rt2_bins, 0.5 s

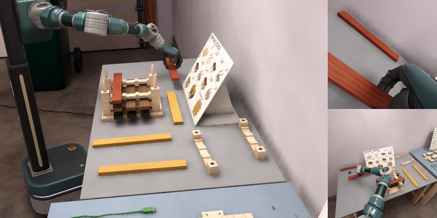R 609 -403 67, 1 0 -100, 93 -36 1, 32, tips 15 25 124, 23 72 125, 7 72 125, -10 40 61, -21 40 55. Base. Camera -264 -2096 796, 39 80 -46, 89 -45 -5

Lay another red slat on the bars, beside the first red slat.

0 94 105 207 128 128 128 210 128 127 129 128 129 128 128 129 129 128 129 126 128 129 126 128 128 128
